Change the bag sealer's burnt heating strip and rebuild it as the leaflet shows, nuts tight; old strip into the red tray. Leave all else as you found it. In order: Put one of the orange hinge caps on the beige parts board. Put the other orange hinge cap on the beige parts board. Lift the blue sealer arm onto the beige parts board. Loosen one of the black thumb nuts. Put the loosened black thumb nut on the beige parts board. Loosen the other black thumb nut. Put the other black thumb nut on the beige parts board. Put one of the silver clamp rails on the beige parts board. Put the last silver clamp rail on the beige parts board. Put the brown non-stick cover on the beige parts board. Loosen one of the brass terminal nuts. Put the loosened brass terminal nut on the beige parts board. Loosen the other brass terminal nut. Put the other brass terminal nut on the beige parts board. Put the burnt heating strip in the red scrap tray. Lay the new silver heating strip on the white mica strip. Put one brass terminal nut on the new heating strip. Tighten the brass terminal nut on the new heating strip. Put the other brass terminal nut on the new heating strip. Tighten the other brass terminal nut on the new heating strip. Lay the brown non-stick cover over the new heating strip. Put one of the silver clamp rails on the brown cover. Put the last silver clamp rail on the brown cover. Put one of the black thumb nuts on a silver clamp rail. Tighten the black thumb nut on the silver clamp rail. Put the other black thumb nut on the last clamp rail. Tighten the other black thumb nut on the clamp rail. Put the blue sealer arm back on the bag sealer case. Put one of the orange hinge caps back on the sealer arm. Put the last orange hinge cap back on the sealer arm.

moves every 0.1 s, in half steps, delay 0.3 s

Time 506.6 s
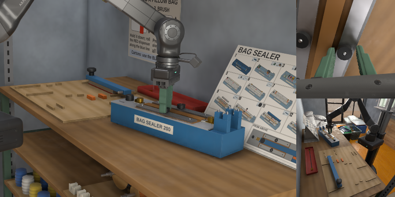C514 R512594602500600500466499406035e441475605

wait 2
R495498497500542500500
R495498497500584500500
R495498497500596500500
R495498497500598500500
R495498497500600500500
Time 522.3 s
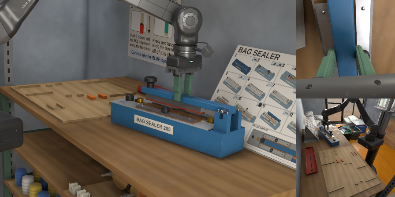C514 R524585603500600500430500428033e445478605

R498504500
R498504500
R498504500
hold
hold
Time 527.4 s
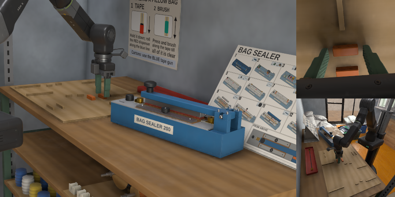C514 R456611711500600500554500416058e410486664

R500498498500500500460
R500498498500500500460
R500498498500500500460
hold
R500500498500500500460
R500500498500500500490
R500498498500500500490
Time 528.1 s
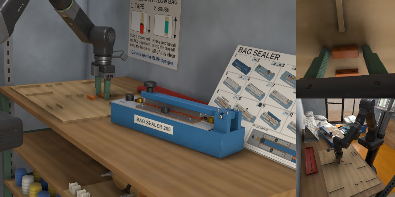C514 R456612711500600500554500416050e411487665

R500498498500500500490
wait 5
R502480493500504500500
R509460485500508500500
R524446465502520500500
R542444444500534500500
R552448429500542500500
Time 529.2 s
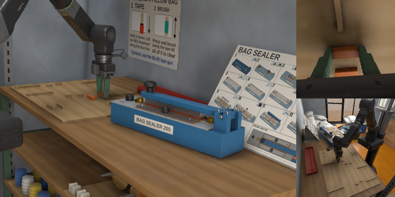C514 R457609711500600500552500415043e411486664

R557454424500546500500
R559458421500550500500
R561462421498550500500
R560466419498550500500
R560470419500550500500
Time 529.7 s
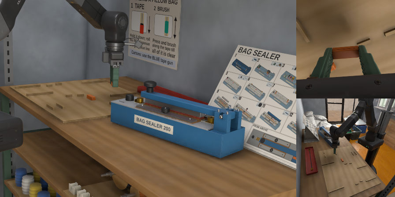C514 R470596694500600501518501402043e414477651

R560470419500550498500
R560472419498550499500
R560474419500550500500
R562476419500550500500
R562476417498552500500
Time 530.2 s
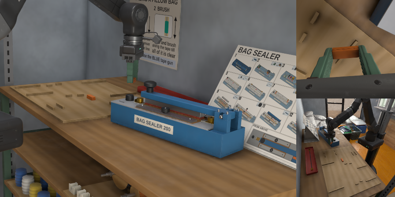C514 R487587671500600500470500405043e421472638

R560478419500552500500
R560478419500550498500
R562480417498550499500
R562482417500552500500
R560482417500552500500
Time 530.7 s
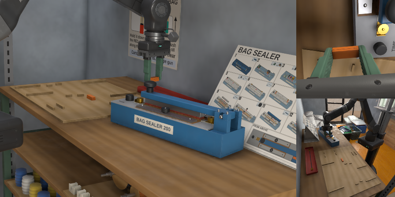C514 R505581649500600501428500431043e429472626

R560482419500552500500
R560484419500552498500
R562486417498552499500
R562486417498552500500
R560490417500552500500
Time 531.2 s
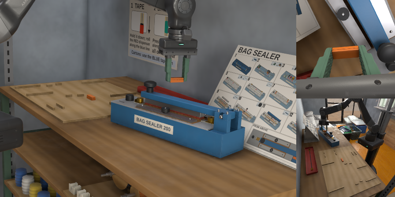C514 R522576626500600501403500475043e439476616

R560490417500552498500
R560492417500552498500
R562496419500552500500
R562500417500552500500
R558506419500550498500
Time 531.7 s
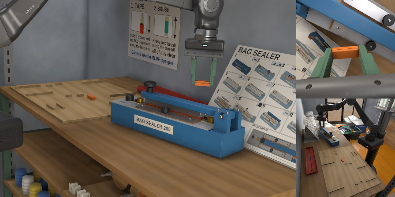C514 R540573602500600500403500525043e450485605

R549516430500544498500
R538526447500534500500
R521528470500518500500
R506524490500506498500
R496512501
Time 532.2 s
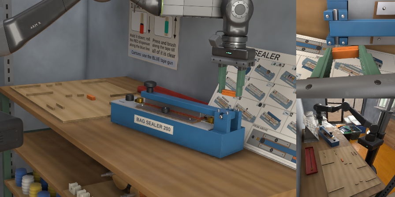C514 R556576581500600500425500566043e464503595

hold
hold
hold
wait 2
R494496501
hold
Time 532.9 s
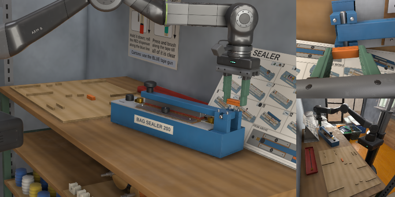C514 R558581579500600500428500570043e467509593

hold
R496500501
hold
hold
R498500500
R498504500
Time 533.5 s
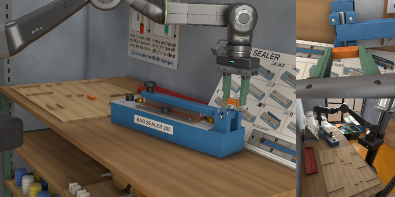C514 R558581579500600500428500570043e467508593

R496508501
R496508499
R498506499
R498508499
R498508500
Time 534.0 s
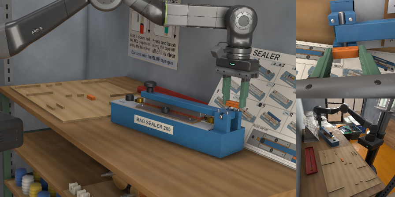C514 R558582579500600500428500570043e467509593

R496510501
R496508501
R496512499
R496514499
hold
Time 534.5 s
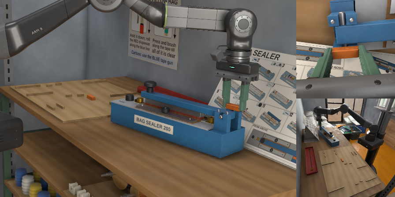C514 R558584579501600500428501570043e467510593

hold
R496506499
R496502499
R496498499
R496492499
hold
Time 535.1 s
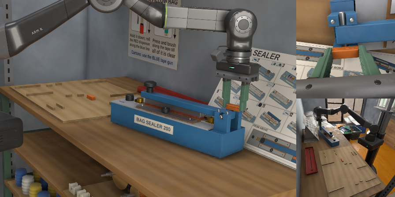C514 R558584579500600500428500570043e467510593

hold
R496496499
hold
hold
hold
R496496499500500500510
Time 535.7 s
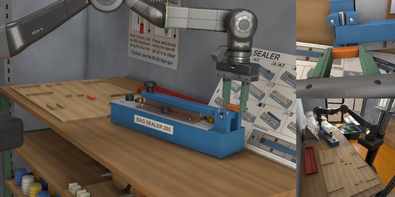C514 R558584579500600500428500570043e467510593

R496496499500500500509
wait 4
R495490503
R490468509
R479454522500502500500
R456458546
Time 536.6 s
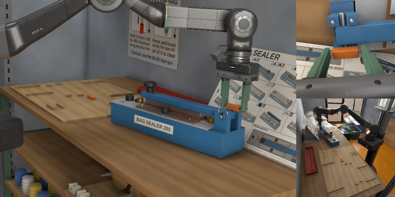C514 R558584579500600500428500570052e467510593

R438468565500504500506
R428478576500504500500
R427490578500504500500
R425498581500504500500
R425500581500504500500
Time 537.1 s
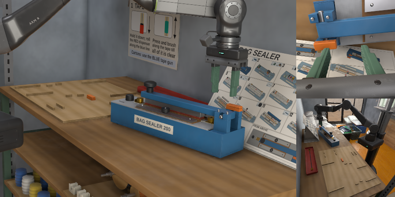C514 R549575589500600500430500571052e459495598

R427502580500504500500
R427504578500504502500
R427508578500504502500
R427508578500504500500
R427510580502504500500
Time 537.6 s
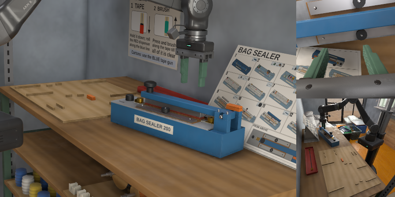C514 R530575611501600499433501574058e444479608

R427510580502504500500
R427512578500504500500
R427514578500504502500
R427514578500504502500
R427514578500504500500
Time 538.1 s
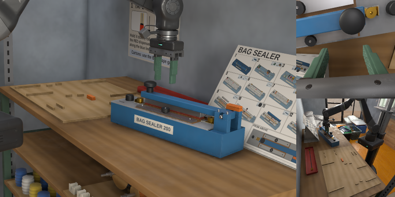C514 R510578633501600500436501577058e432471618

R427516578500504500500
R429518578502504500500
R429518578502504500500
R427518578500504502500
R429520578500504502500
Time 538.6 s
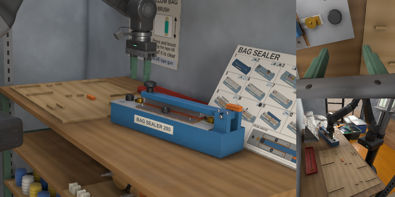C514 R490583655500600499439501579058e422468628

R429522578500504500500
R429522578502504500500
R428524576502504500500
R430526575500504502500
R432526575500504502500
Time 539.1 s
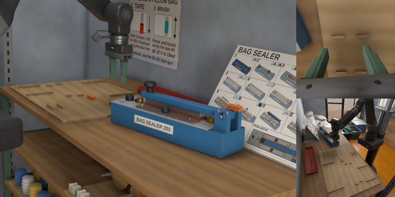C514 R471589677500600499442501581058e413468639

R435528570502504500500
R443530560502504500500
R459528543
R475520525
R490508509
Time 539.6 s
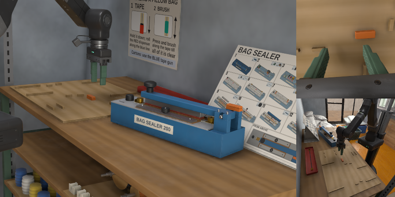C514 R452596699500600499445501584058e405473652

hold
hold
hold
hold
R501500496
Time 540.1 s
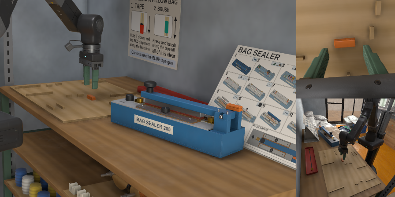C514 R445601705500600500446500584058e403476657

R503500495
hold
hold
R498516499
R498534500
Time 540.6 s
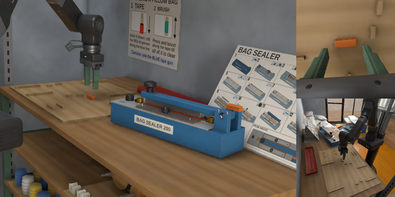C514 R446601705500600500446500584058e403476657

R500540500
R500536498
R499528496
R500520498
R500510498
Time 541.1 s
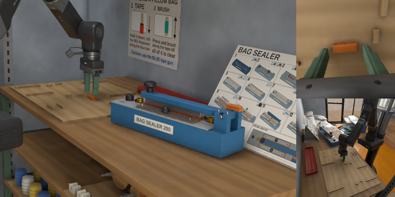C514 R446608705500600500446500584058e404479660

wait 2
R500498498500500500460
R500498498500500500460
R500500498500500500460
hold
R500498498500500500460
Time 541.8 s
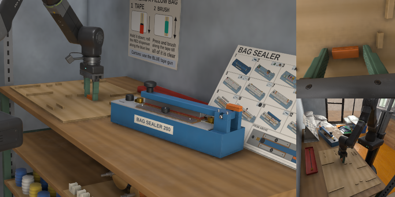C514 R446612705500600500446500584058e406482662

R500498498500500500490
R500498498500500500490
R500498498500500500490
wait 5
R501478496
R504456493
R513436478
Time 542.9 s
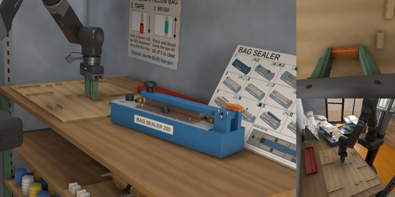C514 R446612705500600499446500584043e406482662

R526426463500498500500
R538426447
R548434436500498500500
R552444429500496500500
R555452424
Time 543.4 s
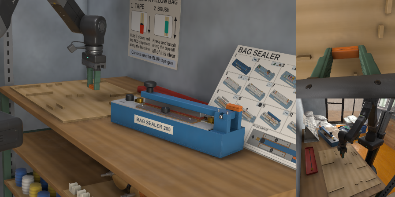C514 R449599701500600500446500584043e404474654

R557460422498496500500
R559464421
R559466421500496498500
R558470419500496498500
R560474419500496500500
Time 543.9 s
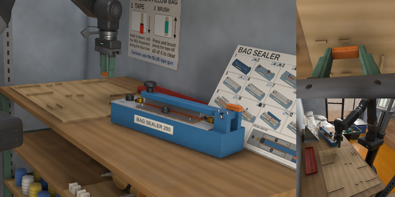C514 R464585681499600500443500582043e408466639

R560476419500496500500
R560478419500496498500
R560480419498496499500
R560482417498496500500
R560484417500496500500
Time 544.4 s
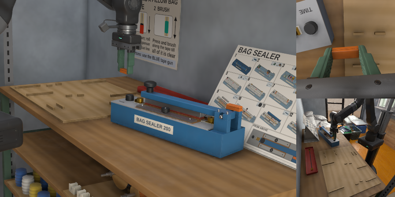C514 R481577659499600500440499580043e414463627

R560486417500496498500
R560486417500496498500
R560488419
R562490419498496500500
R562492417
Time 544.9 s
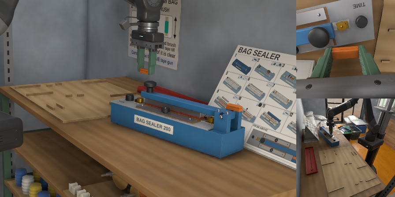C514 R498572636500600500437500577043e422464617

R560494417500496498500
R558494418500496498500
R558496418500496498500
R560500419500496500500
R560500419500496500500
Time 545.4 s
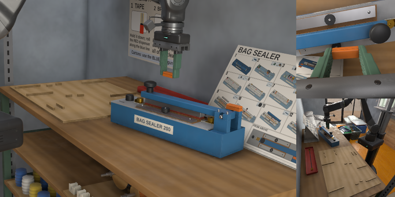C514 R516570613499600500434500575043e434470608

R560504417500496498500
R560506417500496498500
R560512419500496498500
R557518422500496498500
R548526435
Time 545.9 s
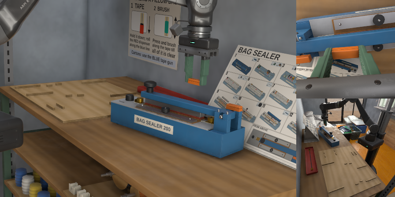C514 R534571590499600500431499572043e447480598

R535530450500498498500
R518530473
R504524491
R498512499
hold
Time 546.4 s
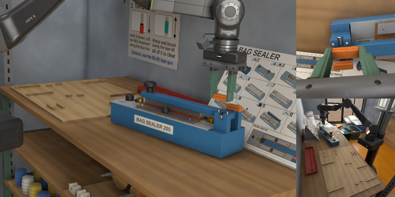C514 R548577571500600500429500570043e460496589

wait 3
R496498501
R494498501
hold
R496496501
hold
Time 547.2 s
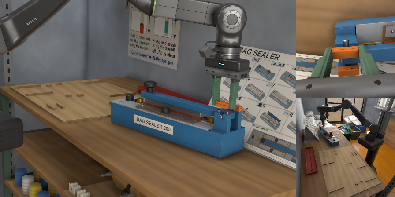C514 R549581569500600500429500570043e461498588

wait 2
R498502500
R498508500
R498510500
R496508499
R496508499
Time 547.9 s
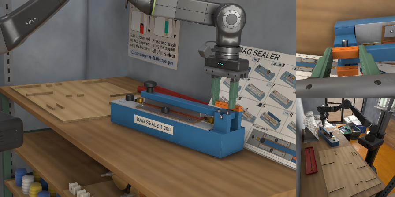C514 R549581570500600500429500570043e461498588

R498508499
R498508500
R498508500
R496508501
R496512499
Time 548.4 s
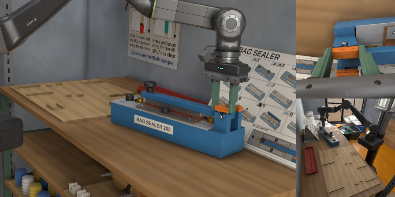C514 R549584570500600500429500570043e461499588

R496512499500500502500
hold
hold
R496506499
R496502499
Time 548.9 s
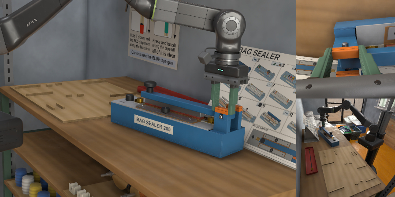C514 R549585570500600500429500570043e462499588

R496496499
R496492499
hold
hold
R496496499
hold
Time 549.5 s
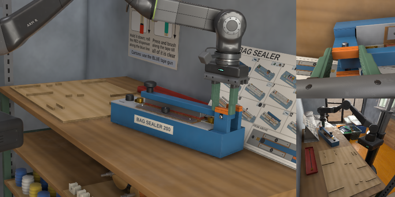C514 R549585570500600500429500570043e462499588

hold
hold
R496498501
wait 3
R496498499500500500510
R496498499500500500509
hold
hold
R498492500
R498474500
R496452501
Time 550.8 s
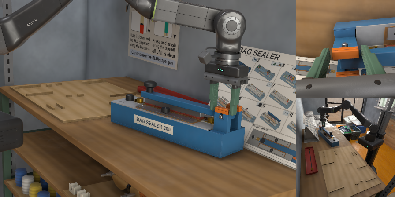C514 R549585570500600500429500570053e462499588

R488432501
R476422502500500500528
R452426506
R432438509
R418454508
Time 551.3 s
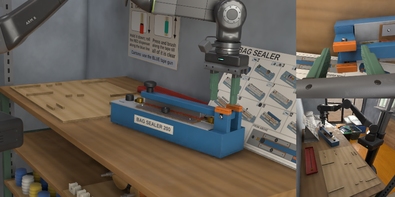C514 R548575570500600500429500570052e459495589

R412466510
R416472511
R424476509
R442482506
R460486504
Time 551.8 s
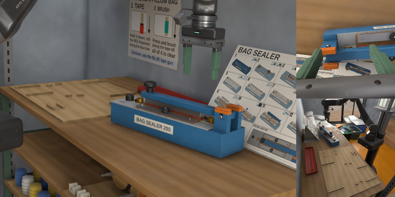C514 R530561572500600500429500570080e443475590

R480492503
hold
hold
hold
hold
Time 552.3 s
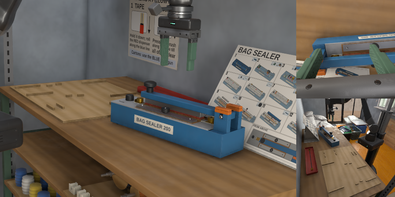C514 R517556574500600500429500570080e431466591

hold
hold
hold
hold
hold
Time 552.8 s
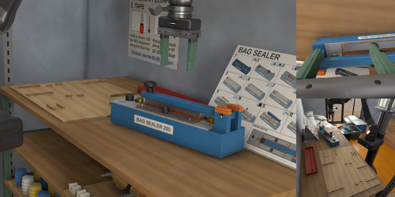C514 R517556574500600500429500570080e431466591

hold
hold
hold
hold
hold
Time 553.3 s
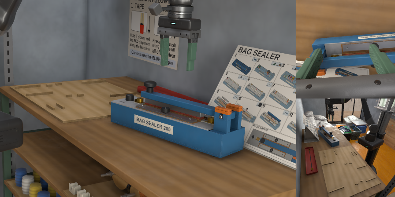C514 R517556574500600500429500570080e431466591

done
